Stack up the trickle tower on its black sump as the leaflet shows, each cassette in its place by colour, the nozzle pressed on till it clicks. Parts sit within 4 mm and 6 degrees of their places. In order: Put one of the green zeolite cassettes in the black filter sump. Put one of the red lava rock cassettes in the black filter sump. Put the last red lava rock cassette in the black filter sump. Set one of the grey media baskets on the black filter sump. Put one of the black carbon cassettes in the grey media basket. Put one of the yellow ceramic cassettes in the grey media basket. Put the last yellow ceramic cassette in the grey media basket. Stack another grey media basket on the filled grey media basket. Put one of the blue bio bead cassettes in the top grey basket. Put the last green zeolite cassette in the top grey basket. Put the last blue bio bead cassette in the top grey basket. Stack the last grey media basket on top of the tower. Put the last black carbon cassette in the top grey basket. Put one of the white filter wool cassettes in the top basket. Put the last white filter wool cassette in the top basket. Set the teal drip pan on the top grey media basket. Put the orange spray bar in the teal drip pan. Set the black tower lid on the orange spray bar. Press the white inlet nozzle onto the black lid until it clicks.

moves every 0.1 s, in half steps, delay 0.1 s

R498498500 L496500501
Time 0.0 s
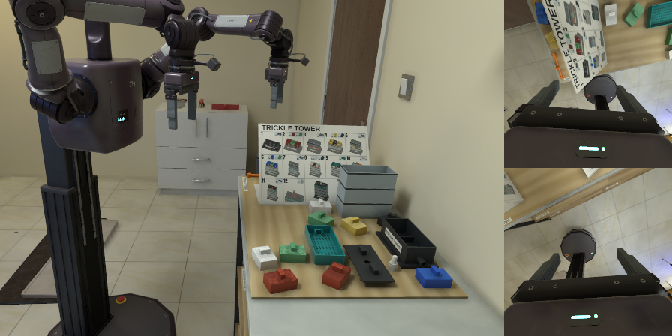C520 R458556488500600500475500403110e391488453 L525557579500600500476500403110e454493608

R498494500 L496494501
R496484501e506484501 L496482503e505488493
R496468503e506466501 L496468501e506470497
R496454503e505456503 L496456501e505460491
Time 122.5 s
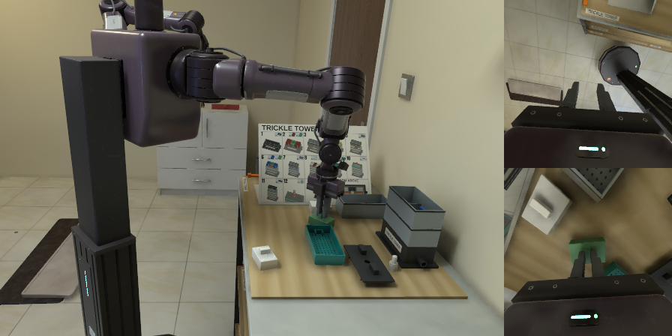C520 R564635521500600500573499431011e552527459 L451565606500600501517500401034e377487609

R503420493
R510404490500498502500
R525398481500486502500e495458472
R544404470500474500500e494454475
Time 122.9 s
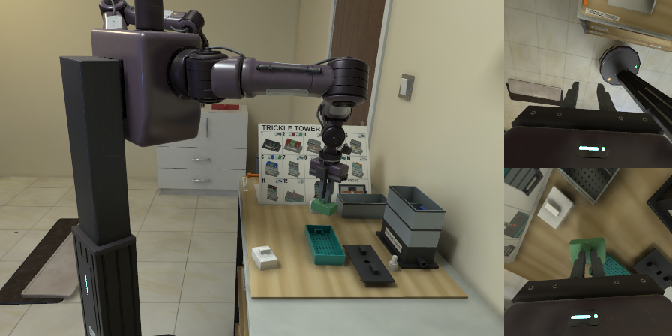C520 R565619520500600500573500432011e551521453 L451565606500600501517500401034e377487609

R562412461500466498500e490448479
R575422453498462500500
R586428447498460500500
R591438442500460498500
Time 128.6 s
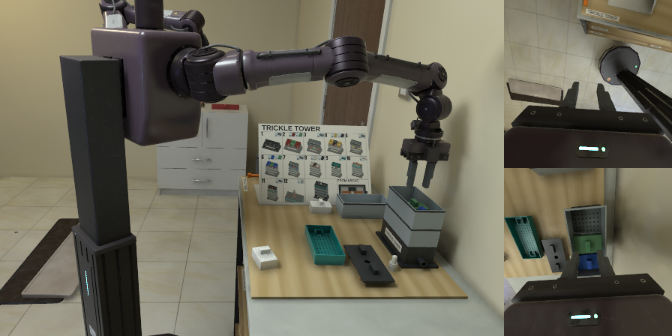C520 R619594488500600500600500506034e551511461 L452564607500600501516501401034e377487610

B528533500
B533540500
B537545499
B539547499
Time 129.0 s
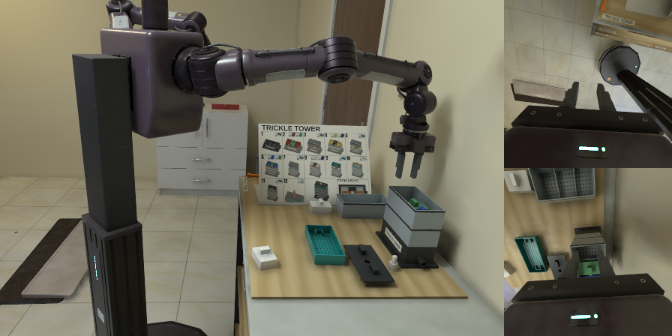C520 R618594510500600500600500506034e550511480 L451565629500600500516500401034e377487628

B538546499
R497498492 B536543499
B532538499
B527532499
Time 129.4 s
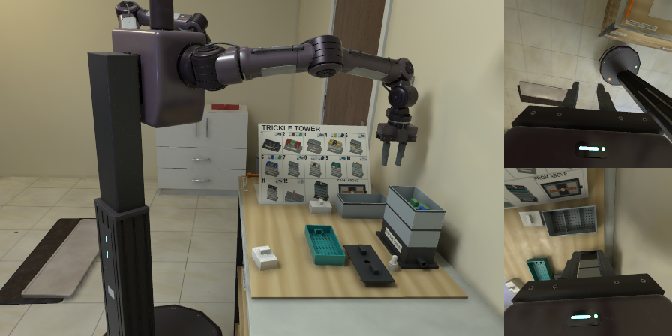C520 R617593536500600500600500505034e548511505 L449565655500600500516500401034e376487655

B520524499
B512514500
hold
hold
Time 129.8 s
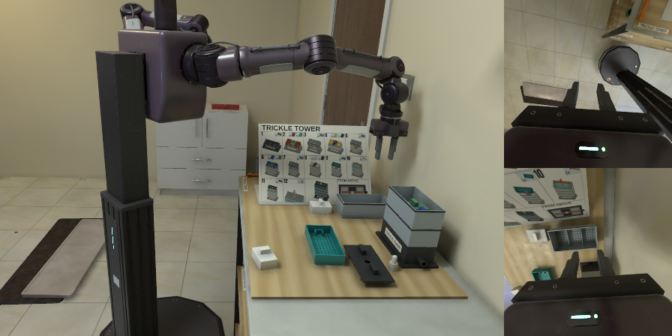C520 R616593548500600499600500505034e547511519 L449565668500600500516500401034e375487669

hold
hold
hold
hold
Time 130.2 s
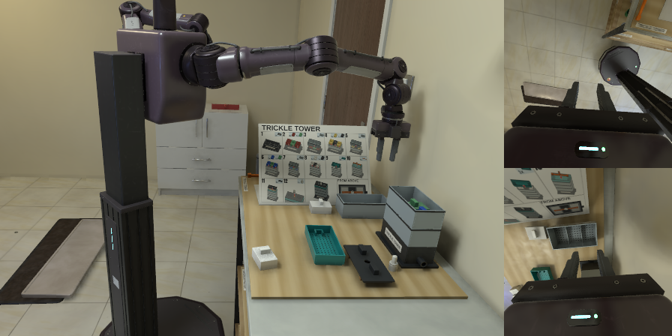C520 R616594545500600500600500505034e548511519 L449564665500600501516501401034e375487669

hold
hold
hold
hold
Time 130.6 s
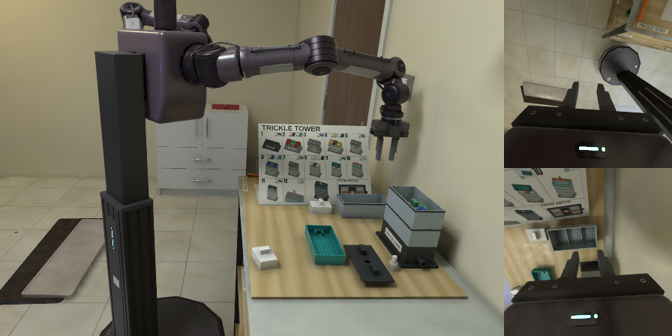C520 R616593547500600500600500505034e548511520 L449565666500600500516500401034e375487669

R496472499
R495442505
R489422516500494500500
R482418523500488500500
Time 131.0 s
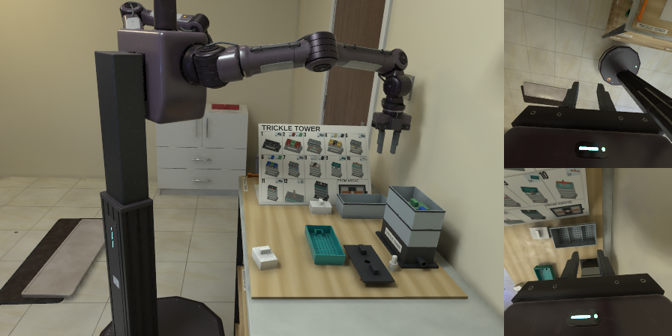C520 R616585547500600500600500506034e547508520 L449565666500600501516501401034e375487669

R479432530500470500500
R475452535500454500500
R473466543500444500500
R472472549500440500500
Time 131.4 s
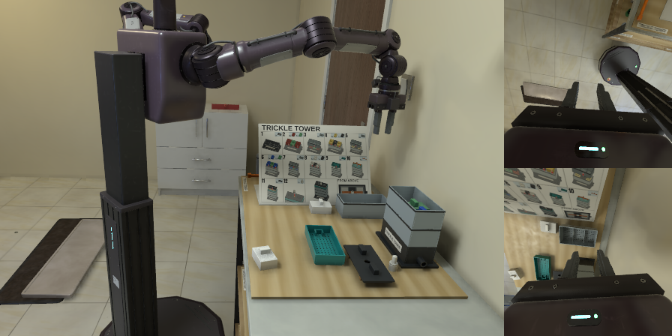C520 R612572555500600500595500532034e545499523 L449565666500600501516501401034e375487669

R471480554498438500500e489476532
R469484558500438500500
R467488558500440500500
R467492556500440500500
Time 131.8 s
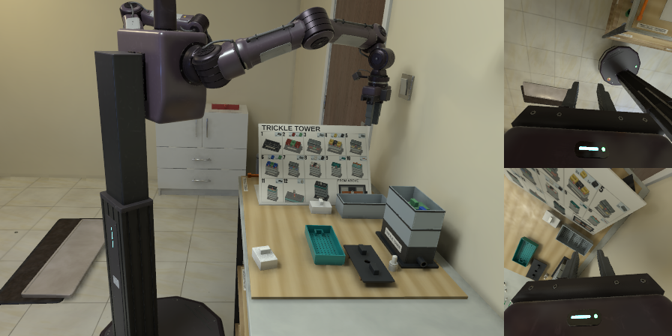C520 R607568567500600500569500573034e543494527 L449565666500600501516501401034e375487669

R467498556500438500500
R467500556502438500500
R469502558502440500500
R469502556500440500500
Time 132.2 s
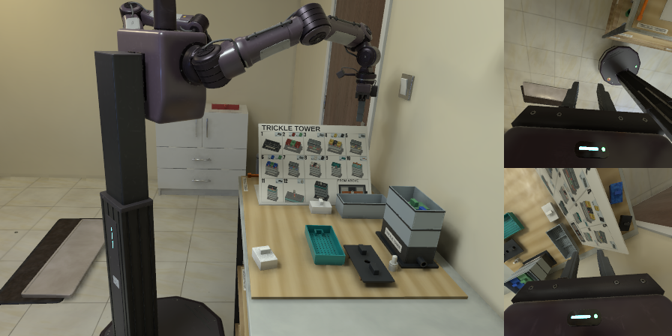C520 R600568581500600500527500596034e541491532 L449565666500600501516501401034e375487669

R467502556500438500500
R467502556500440500500
R469504558500440500500e482492550
R469508556500438500500e484496549
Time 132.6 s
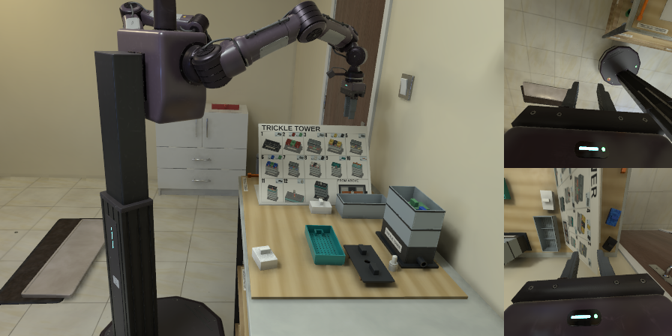C520 R593568594500600500480500598034e539489540 L449565666500600501516501401034e375487669

R469510556502438500500e491510544
R471514554502440500500e492514546
R472520551500440500500e490518548
R474524549500440500500e492526548
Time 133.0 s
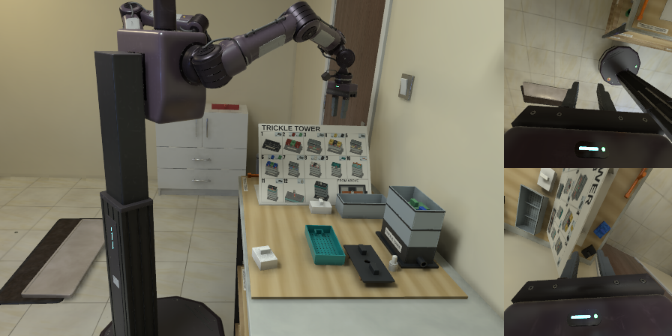C520 R587571607500600500437500578034e536489549 L449565666500600501516500401034e375487669

R474532547500440500500e495534541
R476538541502442500500e499536539
R481546532502444500500e499536533
R484558525500450500500e499544533
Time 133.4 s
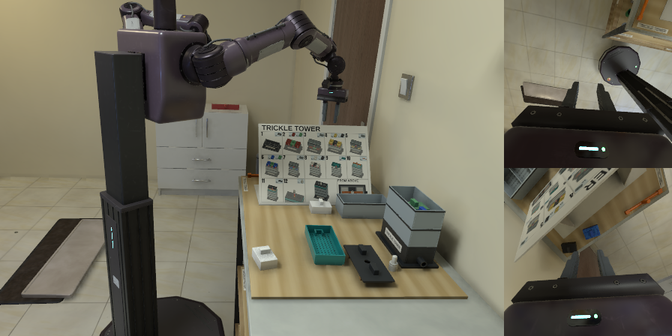C520 R582579617500600500409500541034e535495557 L449565666500600500516500401034e375487669

R489582516500470500500e507562527
R495606507e512578520
R498616500e509588519
R499614496502500500500e499586518
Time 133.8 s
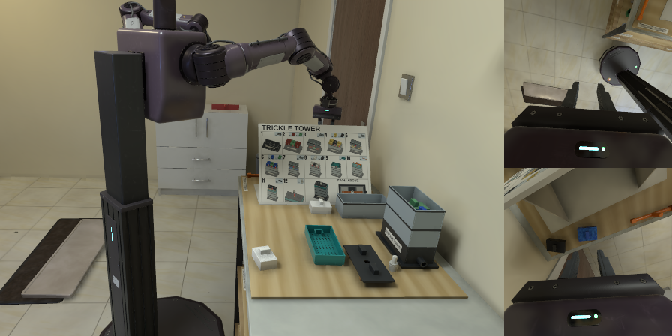C520 R580600621500600500403500523034e537507561 L449565666500600500516500401034e375487669

R499602496e495580521
R497584496e490574522
R495560497e485554521
R497534496
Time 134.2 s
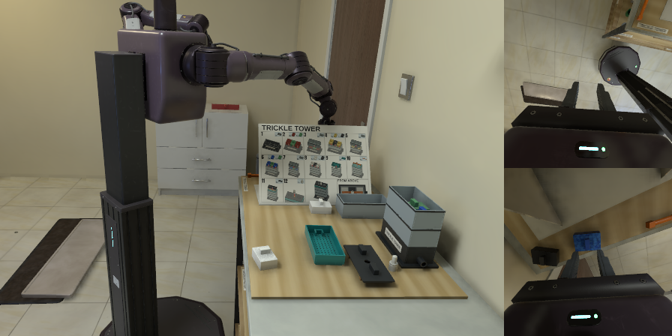C520 R580621621499600500403499523034e537524564 L449565666500600501516500401034e375487669

R497514496
hold
hold
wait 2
R499498494
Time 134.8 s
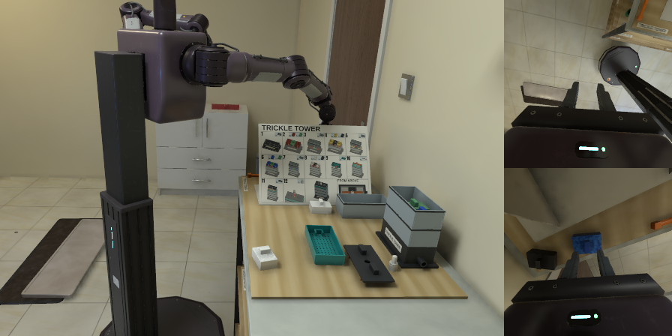C520 R580625621500600500403500523034e536527566 L449565666500600500516500401034e375487669

hold
hold
hold
R499516492
R500534490
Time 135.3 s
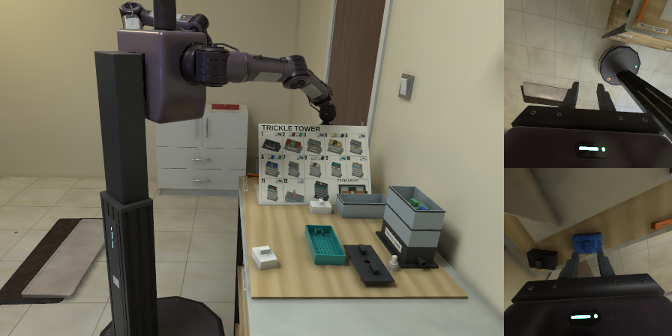C520 R580625621500600500403500523034e536527565 L449565666500600500516500401034e375487669

R499540492500498498500
R497538494
R495530497500500500500
R497518494
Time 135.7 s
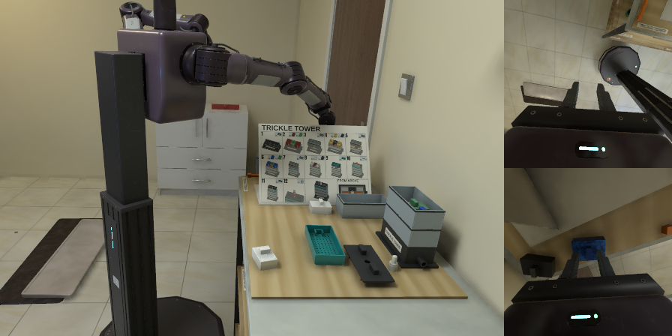C520 R581633621501600500403501522034e534533568 L449565666500600500516500401034e375487669

R497506496
hold
hold
hold
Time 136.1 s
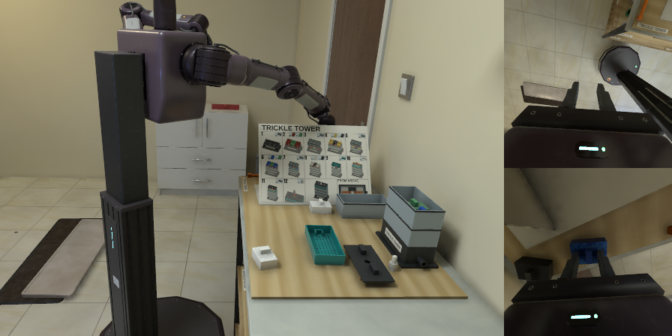C520 R581636621500600500403500523034e532536570 L449565666500600500516500401034e375487669

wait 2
R495498493
hold
R497498492
hold
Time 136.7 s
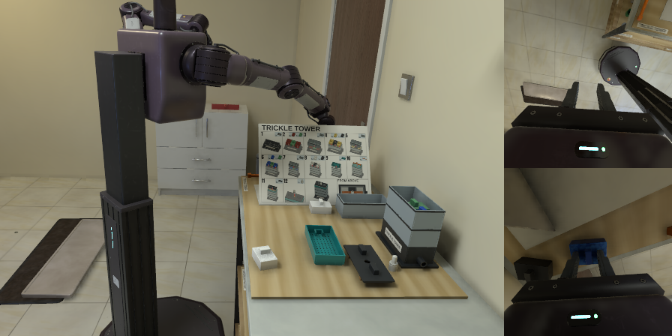C520 R581636621500600500403500523034e532536569 L449565666500600500516500401034e375487669

hold
R497498494500500500466
hold
hold
hold
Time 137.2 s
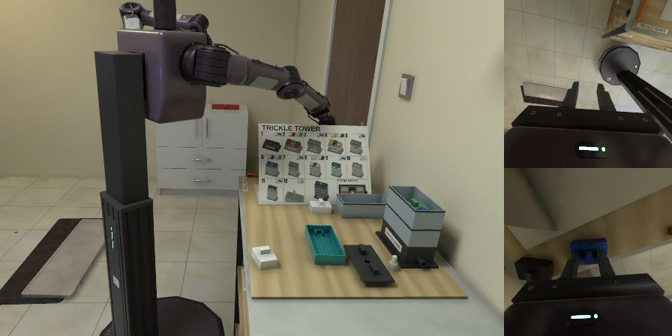C520 R581636621500600500403500523034e532536569 L449565666500600500516500401034e375487669

hold
hold
hold
hold
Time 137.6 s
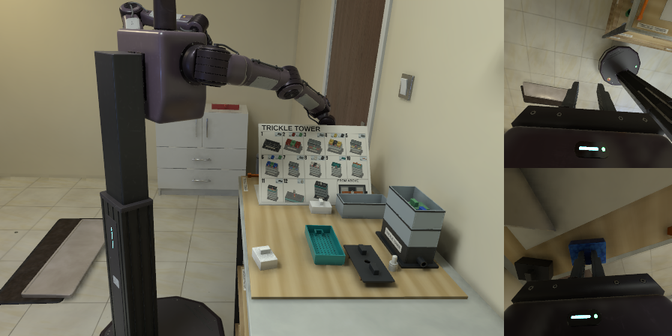C520 R581636621500600500403500523011e532536569 L449565666500600500516500401034e375487669

R495492493
R495470493
R497444494500502500500
R495416493500510500500
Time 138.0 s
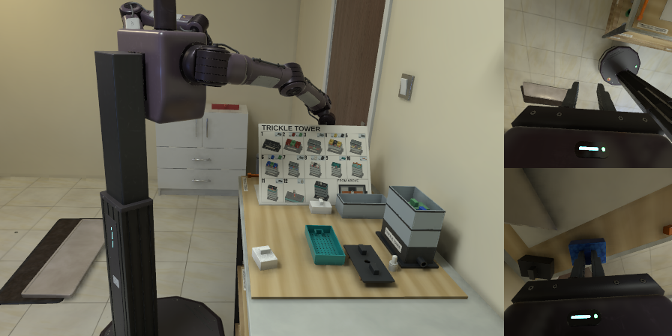C520 R581632621500600500403500523011e533533568 L449565666500600500516500401034e375487669

R491396493500520500500
R489384494500536500500
R485380493500550502500
R484378491500556502500e502438486
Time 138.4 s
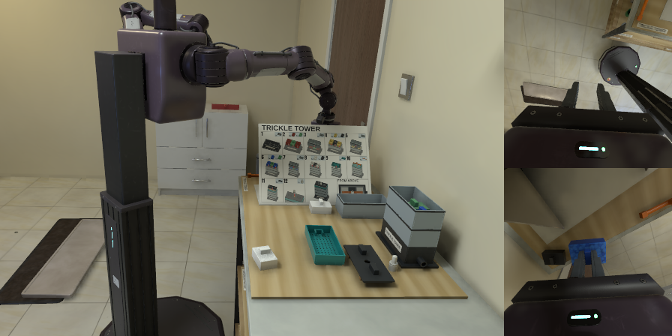C520 R579608620501600500410501543011e539519560 L449565666500600500516500401034e375487669

R482380491498556502500e490426491
R482382487498556500500e483418493
R481382481500556500500e480416487
R482384469500558500500e476416480
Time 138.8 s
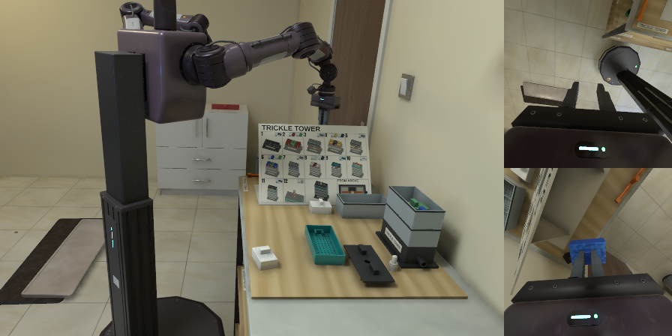C520 R576582619501600500436501577011e539502555 L449565666500600500516500401034e375487669

R488392455500556500500e475422474
R497412438500552502500e485442458
R507440420500550502500e493458444
R520476401500552502500e506480430
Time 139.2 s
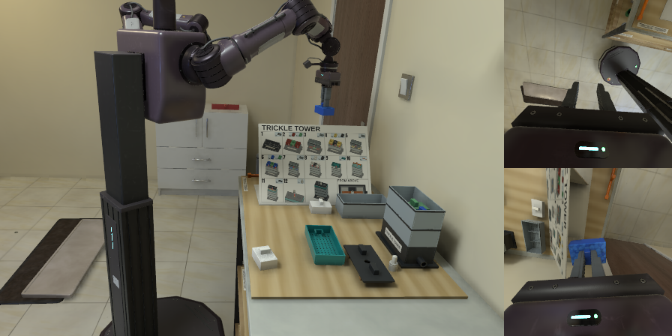C520 R575560608501600500473500596011e535484545 L449565666500600500516500401034e375487669

R532504391500554500500
R538524388500554500500
R538536390500556500500
R539542394498556500500
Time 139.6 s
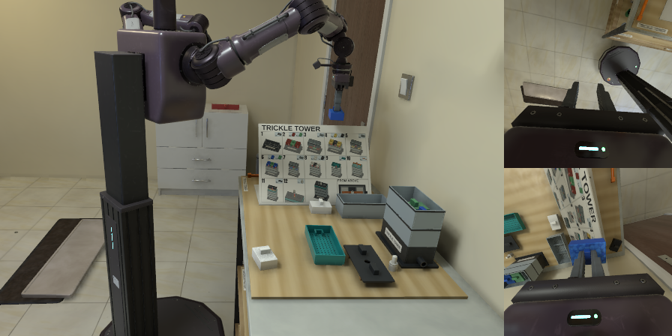C520 R582562584500600501515499599011e538484525 L449565666500600500516500401034e375487669

R539542398498556500500
R539544398500556500500e507532446
R541544398500554500500e505536446
R541540398500554498500
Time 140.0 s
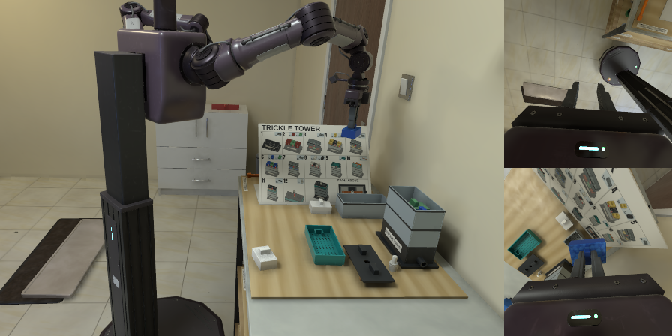C520 R592572561500600500556500583011e540492509 L449565666500600500516500401034e375487669

R543538397500556498500
R543534395500556500500
R543528393500556500500
R545522393498556498500
